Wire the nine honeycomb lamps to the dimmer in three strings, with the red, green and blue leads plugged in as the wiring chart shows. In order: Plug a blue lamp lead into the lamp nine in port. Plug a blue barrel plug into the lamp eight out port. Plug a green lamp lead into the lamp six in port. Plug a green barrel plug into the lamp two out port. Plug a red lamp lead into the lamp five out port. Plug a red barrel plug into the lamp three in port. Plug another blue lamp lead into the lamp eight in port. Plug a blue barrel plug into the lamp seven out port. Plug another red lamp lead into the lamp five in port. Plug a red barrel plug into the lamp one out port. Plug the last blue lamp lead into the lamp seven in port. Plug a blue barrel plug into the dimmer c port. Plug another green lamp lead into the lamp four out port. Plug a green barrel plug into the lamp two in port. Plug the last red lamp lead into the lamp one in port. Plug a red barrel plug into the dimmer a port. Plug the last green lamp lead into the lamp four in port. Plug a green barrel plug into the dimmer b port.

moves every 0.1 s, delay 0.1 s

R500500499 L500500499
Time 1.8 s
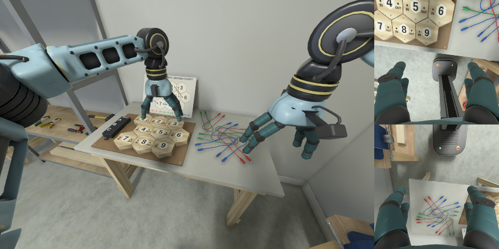C538 R551559301500600500401500512112t519434631i519566631m481566631r481434631e604515248 L475564346500600500599500488112t519566631i519434631m481434631r481566631e420523295 E507537

hold
hold
L499499499
R499499499
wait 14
R500498498 L500498498
R500492498e500493501 L500492498e501493501
R500484499e500485501 L500484499e501485501
R499476499e499477501 L500476499e501477501
R499469499e498472501 L499469499e502473500
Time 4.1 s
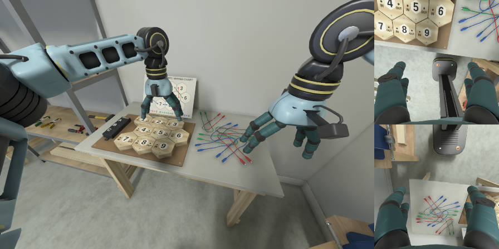C538 R551558301500600500401500512112t519434631i519566631m481566631r481434631e605514248 L475564346500600500599500488112t519566631i519434631m481434631r481566631e420522295 E507537

R499467499e498471500 L499466499e503472500
R500470499e499472501 L499470499e502473500
R500472498e499473501 L500472498e502474501
R500473499e500473501 L500473498e501474501
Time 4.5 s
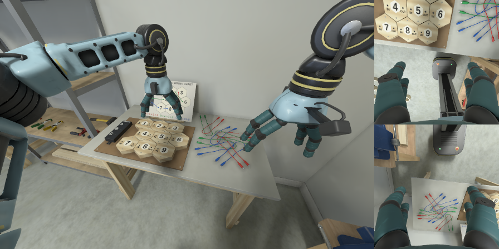C538 R551557301500600500401500512112t519434631i519566631m481566631r481434631e604513248 L475563347500600500599500488112t519566631i519434631m481434631r481566631e421521295 E507537

R499472499e499473501 L500472499e501473501
R499473499e500473501 L499473499e501473501
R499473498e500473501 L499473499e501473501
R499473498e500473501 L499473498e501473501
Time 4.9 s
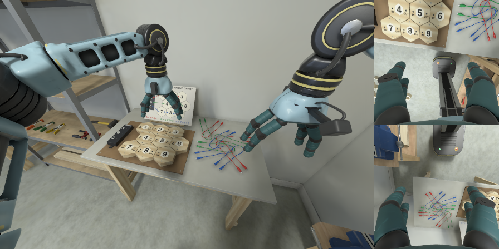C538 R551557301500600500401500512112t519434631i519566631m481566631r481434631e604513248 L475563346500600500599500488112t519566631i519434631m481434631r481566631e420521295 E507537

R500474499e500473501 L500474498e501474501
R500478499e501475502 L500478499e500475501
R500486499e501482502 L500486499e500483501
L499493499
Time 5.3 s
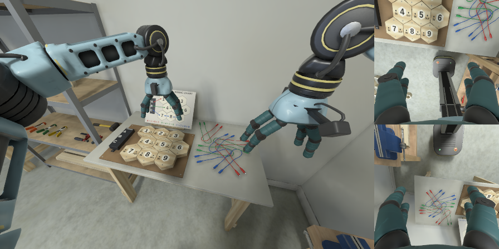C538 R551557301500600500401500512112t519434631i519566631m481566631r481434631e604514248 L475563346500600500599500488112t519566631i519434631m481434631r481566631e420523295 E507537

hold
hold
hold
hold
Rt500507500i500493500m500493500r500507500 L494506493500493499500t500493500i500507500m500507500r500493500
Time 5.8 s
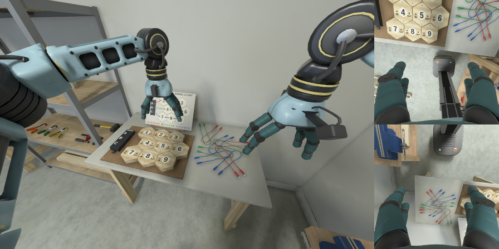C538 R551559301500600500401500512112t519434631i519566631m481566631r481434631e605515248 L475565346500600500599500488112t519566631i519434631m481434631r481566631e420523295 E507537

Rt500512500i500488500m500488500r500512500 L487514487500484498500t500488500i500512500m500512500r500488500
Rt500511500i500489500m500489500r500511500 L475527477499469496500t500488500i500512500m500512500r500488500
Rt500511499i500489499m500489499r500511499 L464538468498457494500t500489500i500511500m500511500r500489500
Rt500511499i500489499m500489499r500511499 L458545462496449492500t500489499i500511500m500511500r500489500
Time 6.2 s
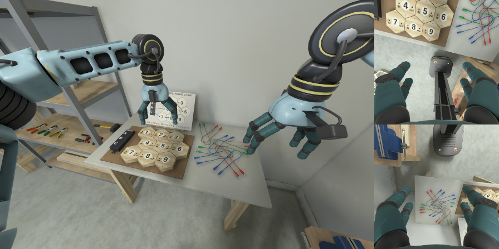C538 R551559301500600500401500512094t519445631i519556632m481556632r481444632e604515248 L472569343502600500600498504094t519555631i519444631m481444631r481556631e413524293 E507537

Rt500511494i500489496m500489496r500511496 L456548459494445492500t500489494i500511496m500511496r500489496e440522465
Rt500514486i500488488m500488488r500512488 L456549458493444492500t500488487i500511490m500511490r500489490
Rt500516483i500483482m500483482r500517482 L457550458491444493500t500484483i500515484m500515484r500485484
Rt500513486i500486484m500486484r500514484 L457550458490445493500t500487486i500515484m500515484r500485484
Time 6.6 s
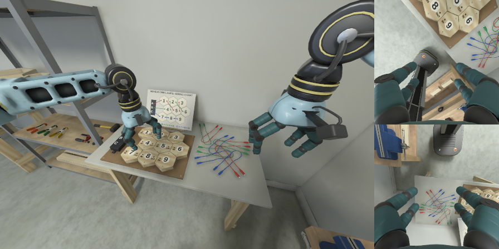C538 R551559301500600500401500512065t519461625i519542627m481542627r481458627e605515248 L458585331511599500579491561066t519540625i519458628m481458628r481542628e393531282 E507537

Rt500509491i500489489m500489489r500511489 L459549459489447493500t500490490i500512487m500512487r500488487
Rt500508495i500491493m500491493r500509493 L466540465490456494500t500492495i500509491m500509491r500491491
Rt500502498i500492496m500492496r500508496 L474529474492467496500t500497497i500508495m500508495r500492495
Rt500504499i500498498m500498498r500502498 L485517485495481498500t500496499i500502498m500502498r500498498
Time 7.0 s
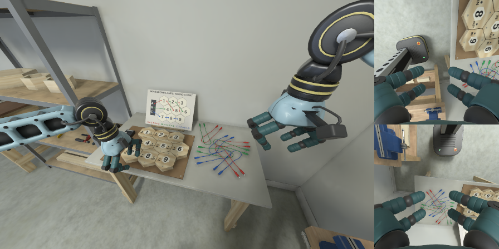C538 R551559302500600500401500512032t519477609i519525610m481525610r481475610e605515248 L443602317522598498524496597033t519523610i519475610m481475610r481525610e376550263 E507537

Ri500497499m500497499r500503499 L494508493497491500500t500497500i500504499m500504499r500496499
Rt500503499i500496498m500496498r500504498 Lt500497499i500504498m500504498r500496498
Rt500501500i500499500m500499500r500501500 Lt500499500i500503500m500503500r500497500
Rt500503499i500495498m500495498r500505498 Lt500496499i500505498m500505498r500495498
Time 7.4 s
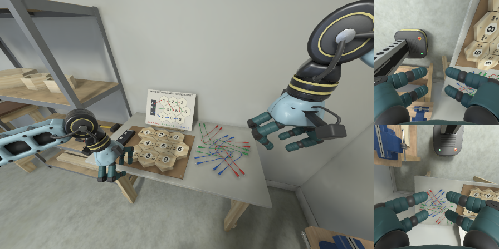C538 R551559302500600500401500512025t519480609i519520608m481520608r481480608e605515248 L441605315523597498512500599025t519520608i519479608m481479608r481521608e375552261 E507537

R500499498t500500501i500500501m500500501r500500501 Lt500500501i500500501m500500501r500500501
hold
R500499498 L500499498
R501499497 L500499498
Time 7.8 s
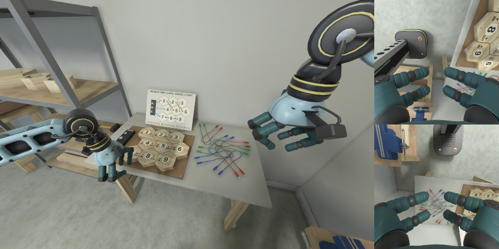C538 R551558302500600500401500512024t519480609i519520609m481520609r481480609e605515248 L441605315523597497513500599023t519520609i519480609m481480609r481520609e375552261 E507537

hold
L500499498
hold
hold
L500499499
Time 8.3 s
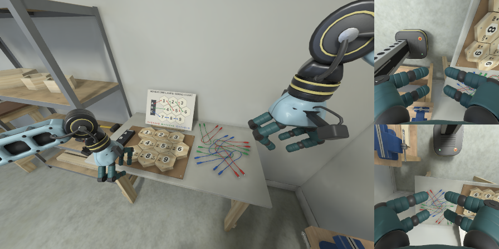C538 R551558301500600500401500512024t519480610i519520609m481520609r481480609e605515248 L440605314523597497513500599024t519520609i519480609m481480609r481520609e375552261 E507537

hold
B502502499
B509506498
B518513495
R498500503 B528519492
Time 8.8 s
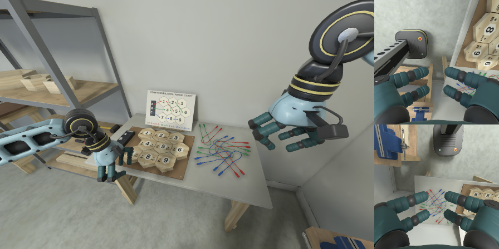C538 R551558302500600500401499512024t519480610i519520609m481520609r481480609e605515249 L440604315522597498513499599024t519520609i519480609m481480609r481520609e374552261 E507537

B536525490
B543530488
B548533486
B551535485
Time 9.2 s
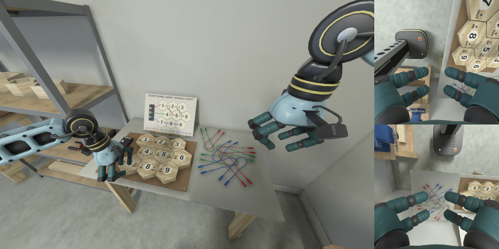C538 R551558302500600500401500512024t519480610i519520609m481520609r481480609e605515248 L440605315523597497513500599024t519520609i519480609m481480609r481520609e375552261 E507537

B553537485
B553537485
B551535486
B547533487
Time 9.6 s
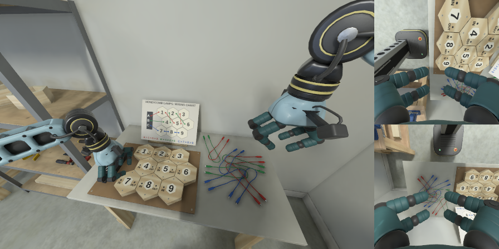C538 R551558301500600500401500512024t519480610i519520609m481520609r481480609e605515248 L440605314523597497513500599024t519520609i519480609m481480609r481520609e375552260 E507537

B542529488
B535524490
B527519492
B518513495
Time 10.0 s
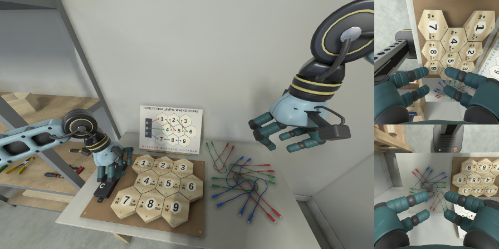C539 R551558300500600500401500512024t519480610i519520609m481520609r481480609e607515245 L441605313523597497513500599024t519520609i519480609m481480609r481520609e376552257 E507537

B508506498
hold
hold
hold
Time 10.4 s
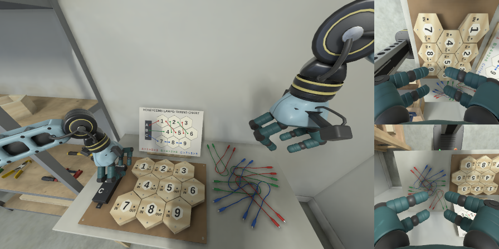C538 R551558301500600500401500512024t519480610i519520609m481520609r481480609e605515248 L440605314523597498513500599024t519520609i519480609m481480609r481520609e375552260 E507537

hold
hold
hold
hold
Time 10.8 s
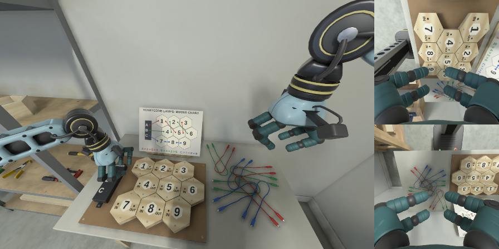C538 R551558301500600500401500512024t519480610i519520609m481520609r481480609e605515248 L440605314523597497513500599024t519520609i519480609m481480609r481520609e375552260 E507537

hold
hold
hold
hold
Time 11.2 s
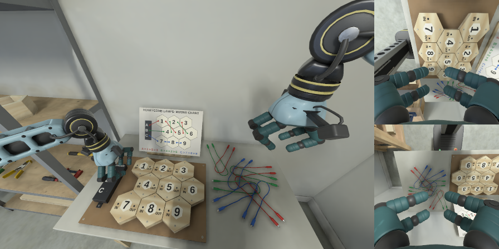C538 R551558301500600500401500512024t519480610i519520609m481520609r481480609e605515248 L440605314523597497513500599024t519520609i519480609m481480609r481520609e375552261 E507537

E496503
E481517
E461535
E451544
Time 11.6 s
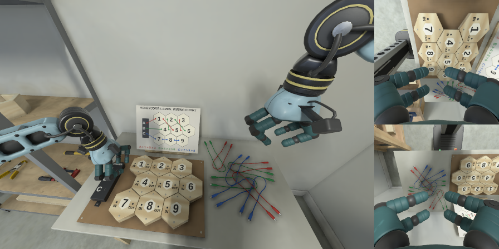C542 R546557305500600500400500506024t519480610i519520609m481520609r481480609e603513256 L435604311523597499506500600024t519520609i519480609m481480609r481520609e373551253 E503541

E461535
hold
hold
hold
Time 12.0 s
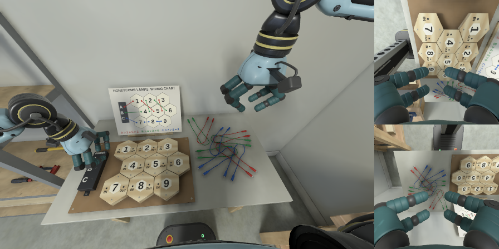C548 R535554312500600500400500492024t519480610i519520609m481520609r481480609e599511270 L424601303523597502493500600024t519520609i519480609m481480609r481520609e371548237 E495548

hold
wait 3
R501500499500500501500
R501500499499500503500
R502501500498500507500e505501495
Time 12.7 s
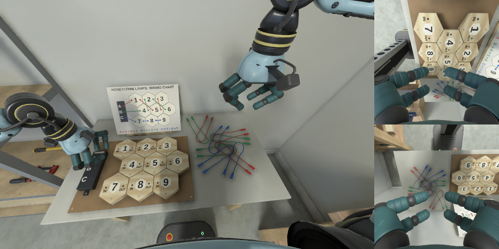C549 R535554312499600500400499492024t519480610i519520609m481520609r481480609e599511271 L424601303523597502492500600024t519520609i519480609m481480609r481520609e371548237 E495548

R502501502498500512500e509502490
R502500505498500517500e513504486
R502499507498501523500e518508483
R502497511499502529500e521511479
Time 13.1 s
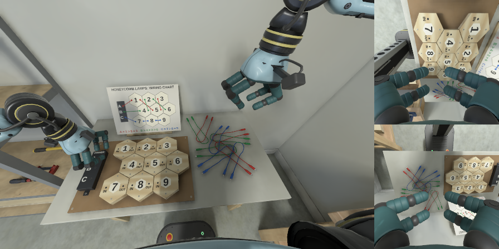C549 R535555313485599497401485492024t519480610i519520609m481520609r481480609e602512268 L424601303523597502492500600024t519520609i519480609m481480609r481520609e371548237 E495548

R503493516501503535500e525515476
R505488523505505541500e527520474
R509483530509509545500e528526473
R515478538512513549500e528533473
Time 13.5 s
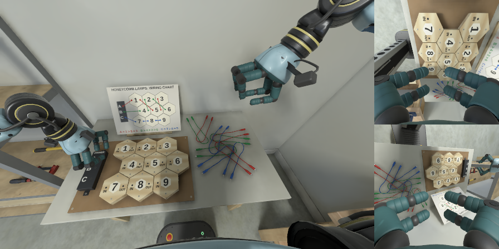C549 R535552320446584500416446495024t519480610i519520609m481520609r481480609e609516261 L424601303523597502492500600024t519520609i519480609m481480609r481520609e371548237 E495548

R523476546515518550500e527539475
R533477555517524550500e525545479
R543485561517530548500e523552483
R552499566515536545500e519557488
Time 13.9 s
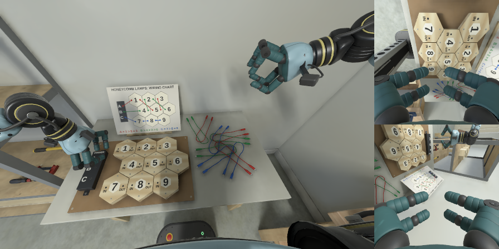C549 R543542339411533531464407495024t519480610i519520609m481520609r481480609e620532251 L424601303523597502492500600024t519520609i519480609m481480609r481520609e370548237 E495548

R555520568509540539500e514561495
R550546567501541532500e507562505
R537574562491540524500e501560513 Le501500501
R517599553482536515500e495558520
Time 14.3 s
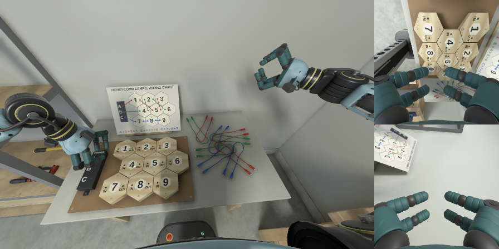C549 R559550360425497566500400496024t519480610i519520609m481520609r481480609e623548250 L424601303523597502492500600024t519520609i519480609m481480609r481520609e370548237 E495548

R493620540473529504500
R473636527466522492500e482549536
R465645517462515478500e475542545
R469646507459506464500e469533551
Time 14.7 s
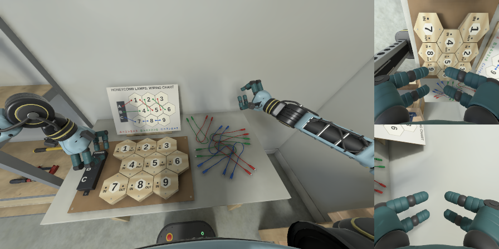C549 R559590375451516586507403523024t519480610i519520609m481520609r481480609e620566258 L424601303522597502492500600024t519520609i519480609m481480609r481520609e370548237 E495548

R481632498459496454500
R494608491461488451500
R504581486464481454500
R508557482466476459500e465498543
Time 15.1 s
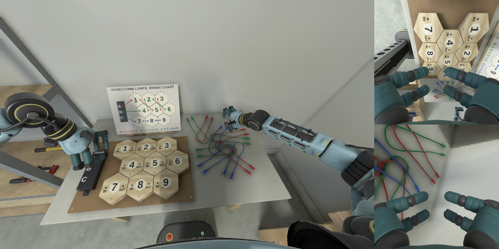C549 R554638374474576560456436563024t519480610i519520609m481520609r481480609e608576278 L424601302522597502492500600024t519520609i519480609m481480609r481520609e370548236 E495548

R509537480468473466500e466493539
R509521480470473473500e468490535
R508508482473475479500e470489530
R506500484477478484500e474489524
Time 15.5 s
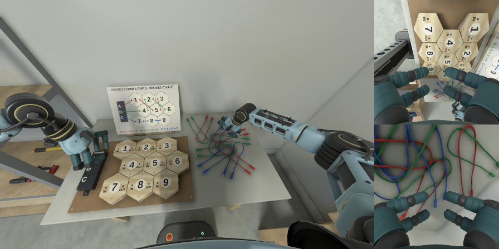C549 R558648367491597523422479559024t519480610i519520609m481520609r481480609e598573289 L424601302523597502492500600024t519520609i519480609m481480609r481520609e370548236 E495548

R505495486481481488500e478490519
R504494489485485492500e482492514
R503494492490490495500
hold
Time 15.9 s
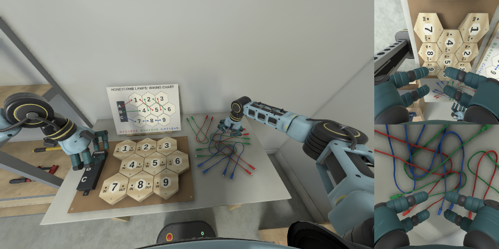C549 R559647363500600504410498544024t519480610i519520609m481520609r481480609e592570294 L424601302523597502492500600024t519520609i519480609m481480609r481520609e370548236 E495548

R501498497498498499500
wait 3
R500499499500500500500
hold
B506500500
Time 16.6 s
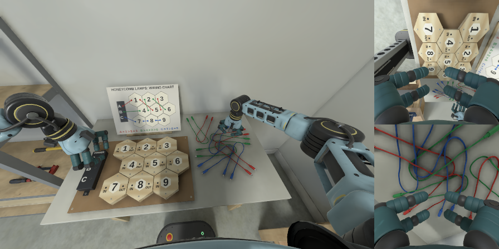C549 R559647362501600502410500543024t519480610i519520609m481520609r481480609e591570295 L424601302523597502492500600024t519520609i519480609m481480609r481520609e370548236 E495548

B517500500
B529500500
R500503504 B539500500
B545500499
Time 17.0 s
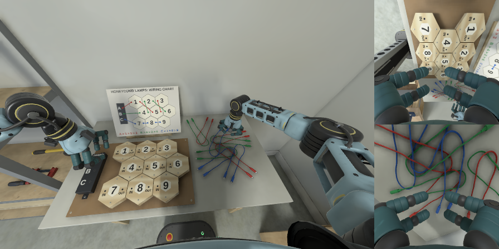C548 R559646364501600502410500543024t519480610i519520609m481520609r481480609e591571298 L424601303523597503492499600024t519520609i519480609m481480609r481520609e370548239 E495548

B547500499
B546500500
B541500500
B533500500
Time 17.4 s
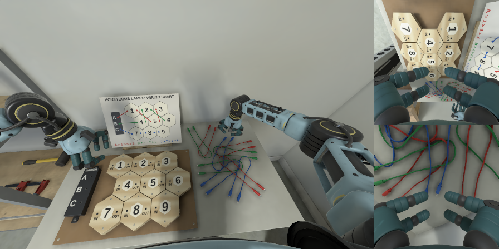C549 R559647362501600501410500543024t519480610i519520609m481520609r481480609e591570296 L424601302523597502492500600024t519520609i519480609m481480609r481520609e370548237 E495548

B523500500
B511500500
hold
hold
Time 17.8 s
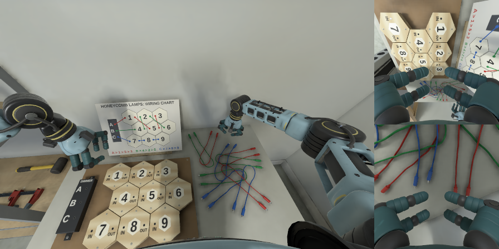C549 R559647361501600501410500543024t519480610i519520609m481520609r481480609e592570293 L424601301523597502492500600024t519520609i519480609m481480609r481520609e370549234 E495548

R510494494500502500500 B500500500
R522493493500506500500
R540501490500514500500
R551512485500521500500
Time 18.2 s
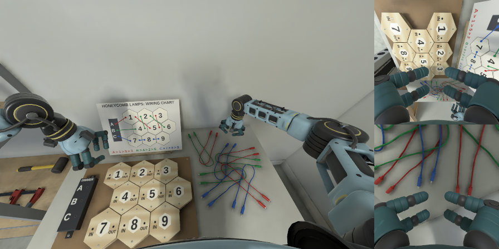C549 R562645362501600502411500545024t519480610i519520609m481520609r481480609e594570294 L424601303523597502492500600024t519520609i519480609m481480609r481520609e371548237 E495548

R544522484500521500500
R528527488500516500500
R511521494500509500500
hold
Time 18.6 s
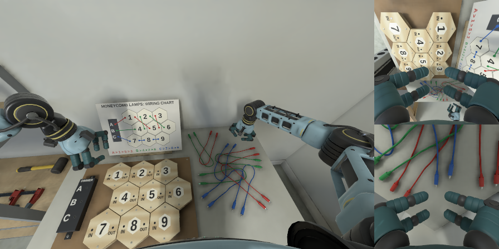C549 R576652357501600502423500564024t519480610i519520609m481520609r481480609e600572288 L424601302523597502492500600024t519520609i519480609m481480609r481520609e370548237 E495548

R500504500
hold
hold
hold
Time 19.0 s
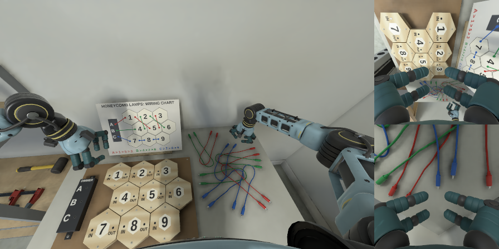C549 R577654357501600501425500566024t519480610i519520609m481520609r481480609e600572288 L424601302523597502492500600024t519520609i519480609m481480609r481520609e370548236 E495548

hold
hold
hold
hold
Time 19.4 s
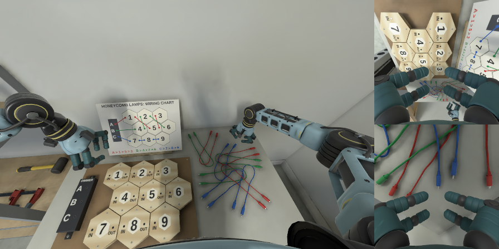C549 R577654357501600501425500566024t519480610i519520609m481520609r481480609e600572288 L424601302523597502492500600024t519520609i519480609m481480609r481520609e370548236 E495548

R499499500
hold
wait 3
R500509500
R499519501500501500500
